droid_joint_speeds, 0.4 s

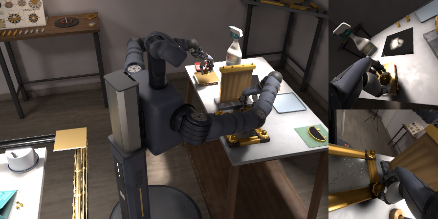R joints 73 6 -55 43 91 -96 -85, 602 -19 806, 0 0 -100, -48 88 0, 23, tips 15 28 124, 21 65 125, 4 65 125, -12 65 121, -28 67 109. L joints 93 63 -96 98 67 -57 42, 608 337 850, 0 0 -100, -100 1 0, 40, tips 16 -20 124, 21 -74 125, 4 -75 125, -12 -69 122, -28 -71 109. Torso joints 555. Base. Camera -561 -975 1887, 44 67 -60, 83 -56 -2

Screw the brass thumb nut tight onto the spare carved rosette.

[-0.07, 0.07, 0.05, 0.16, -0.03, 0.11, 0.23, 0.95, 0.003, 0.013, -0.004, 0.000, -0.003, -0.001, 0.000, 0.000, -0.002, 0.000, -0.007, 0.000, 0.000, 0.000, 0.000, 0.00, 0.00, 0.00, 0.00, 0.00, 0.00, 0.00, 0.74, -0.003, 0.000, 0.000, 0.000, 0.000, 0.000, -0.003, -0.001, 0.003, 0.000, 0.000, 0.000, 0.000, 0.000, 0.000, 0.000, 0.000, 0.000, 0.000]
